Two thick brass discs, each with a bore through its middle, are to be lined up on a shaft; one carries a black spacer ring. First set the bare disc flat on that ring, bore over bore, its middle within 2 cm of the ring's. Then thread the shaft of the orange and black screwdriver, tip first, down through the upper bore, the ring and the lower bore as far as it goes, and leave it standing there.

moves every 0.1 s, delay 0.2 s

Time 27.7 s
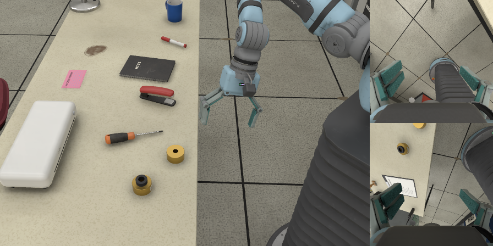C543 R527666427480594473596524512120e544592499 L579678292500600500431500572120e620639332

hold
R502500499499501499500
R507502494496504494500
R517504485490510486500
R527504474483518476500
R533498463477526466500
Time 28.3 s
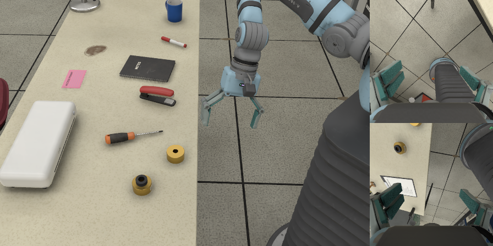C543 R529667426484594470598519508120e544592499 L579679292500600500431500572120e620639332

R533489452472536456500
R522478446468545447500
R502468446467554439500
R474464453466562433500
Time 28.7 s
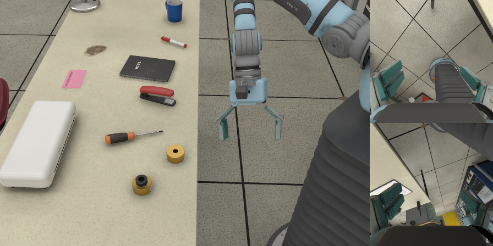C543 R542665410511581442588465469120e543595499 L579678292500600500431500572120e620639332

R443470469467569428500
R417488493469574427500
R401515522472578427500
R404546553477579430500
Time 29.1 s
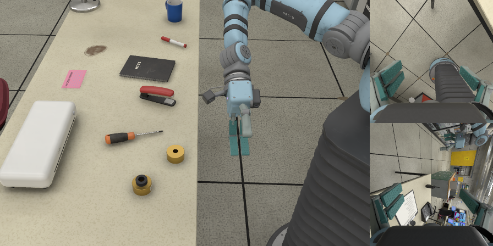C543 R528653394498538407481409464120e541608502 L579679292500600500431500572120e620639332

R423571578482579435500
R451586595488577442500
R482592602494573448500e510523508
R510584598499566455500e508516506
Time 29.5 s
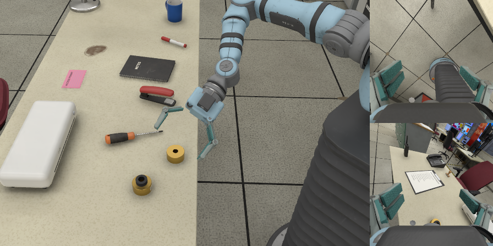C543 R493673415440544433420470551120e543621506 L579679292500600500431500572120e620639332

R528568586503556463500e506511504
R535549568505544472500e506508504
R531532549506531480500e504506503
R521518530505518487500e502504501
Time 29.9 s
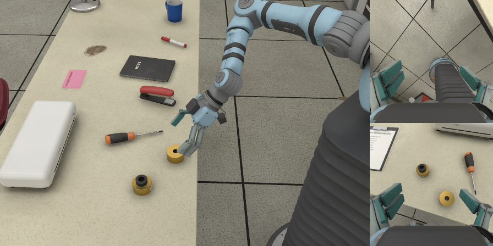C543 R496705451442580486482504598120e548630509 L579678292500600500431500572120e620639332

R510507514503509493500
R504501505
hold
hold
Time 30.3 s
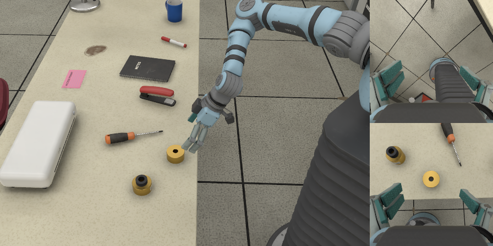C543 R503711462453588502505501600120e549632510 L579678292500600500431500572120e620639332

hold
hold
R497505500500500501468
R493513500
R488523500
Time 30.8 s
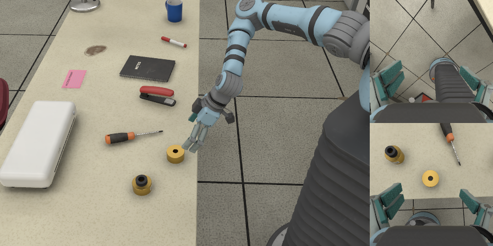C543 R503711462453588502505500600120e549632510 L579679292500600500431500572120e620639332

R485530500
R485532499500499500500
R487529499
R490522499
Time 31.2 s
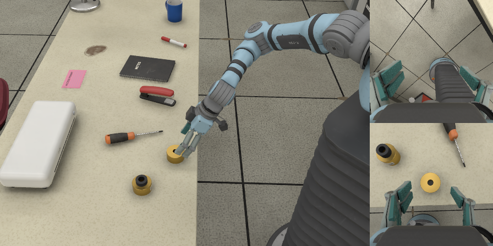C543 R498721462453588502505500600088e558652509 L579678292500600500431500572120e620639332

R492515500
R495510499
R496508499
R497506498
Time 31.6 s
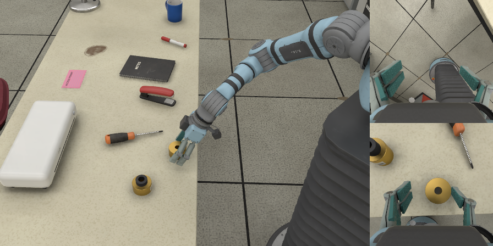C543 R494729462453588503505499600090e562664502 L579678292500600500431500572120e620639332

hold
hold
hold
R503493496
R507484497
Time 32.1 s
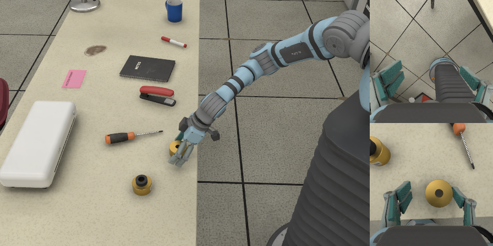C543 R493731463453588503505499600091e563666501 L579678292500600500431500572120e620639332

R513474502499500501500
R516472507
R508491510
R496513511
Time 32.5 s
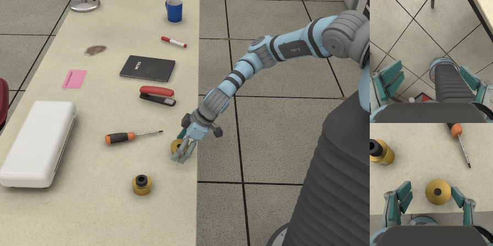C543 R496725463452588503505500600088e561660506 L579678292500600500431500572120e620639332

R490523508500500499500
R490519503
R493514501
R496509500 L501500499
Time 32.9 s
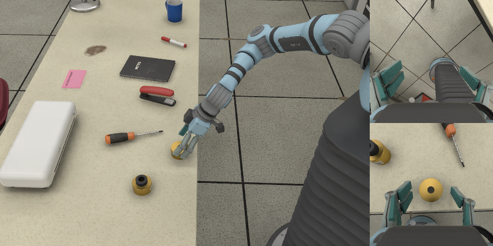C543 R496727467453588503505500600088e561656508 L579678292500600500431500572120e620639332

hold
hold
R500500500
hold
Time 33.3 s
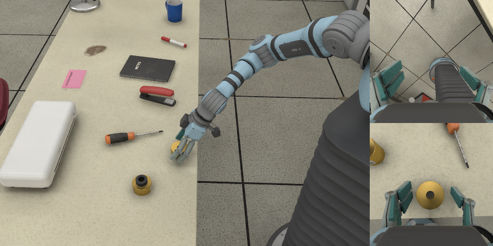C543 R494731467453588503505500600088e563662505 L579679292500600500431500572120e620639332

R500499500
R503493500
R508485500
R515475499
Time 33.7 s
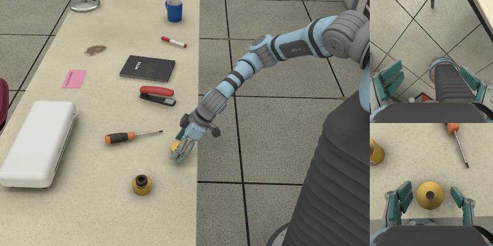C543 R494731467452588503505500600088e563662505 L579678292500600500431500572120e620639332

R519472498
R510491498
R498514499
R491523499
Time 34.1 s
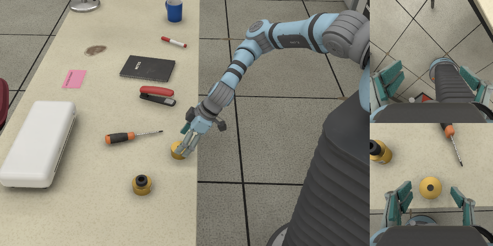C543 R499722467452588502505500600088e559649511 L579678292500600500431500572120e620639332

R491519500
R494513500
R496508500
R498504500
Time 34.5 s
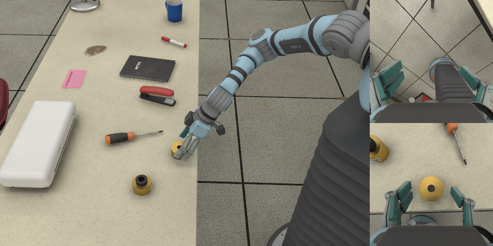C543 R497729466453588503505500600088e562659507 L579679292500600500431500572120e620639332

hold
hold
R501500500500500500460
R500500500500500500460
